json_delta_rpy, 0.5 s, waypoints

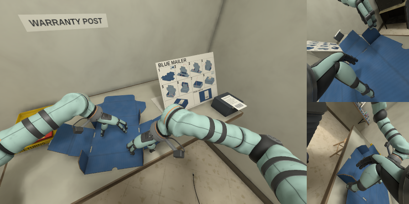R 414 -33 84, 14 0 -99, 9 100 1, 54, tips 13 9 104, 18 75 105, 4 77 105. L 539 81 51, 0 0 -100, -8 100 0, 81, tips 13 11 103, 18 -89 104, 3 -90 105. Base. Head -10 30. Camera 173 -16 519, 75 -15 -64, -18 -98 3

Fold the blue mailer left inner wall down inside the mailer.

{"right": {"position": {"x": 1.6, "y": -0.8, "z": -13.1}, "grip": 0.49, "thumb": {"thumb_x": 0.0, "thumb_y": 6.8, "thumb_z": 0.0}, "index": {"index_x": 0.0, "index_y": -9.3, "index_z": 0.0}, "middle": {"middle_x": 0.0, "middle_y": -9.3, "middle_z": 0.0}}, "left": {"position": {"x": 0.2, "y": 0.1, "z": -14.3}, "thumb": {"thumb_x": 0.0, "thumb_y": 0.1, "thumb_z": 0.4}, "index": {"index_x": -0.1, "index_y": 0.0, "index_z": 0.1}, "middle": {"middle_x": -0.1, "middle_y": -0.4, "middle_z": -0.7}}, "base": {"forward": 0.1, "left": 0.2, "turn_left": 0.0}}
